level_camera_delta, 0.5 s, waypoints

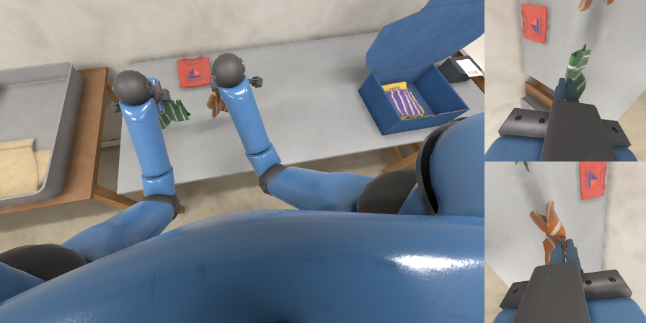R -58 519 498, -11 83 55, -16 -56 81, 9. L -266 521 443, -11 84 54, 16 55 -82, 3. Base. Camera 1594, 0 92 40, 100 0 0

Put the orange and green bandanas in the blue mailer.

R501500500500500500498 L501500500500500500501 B499389500
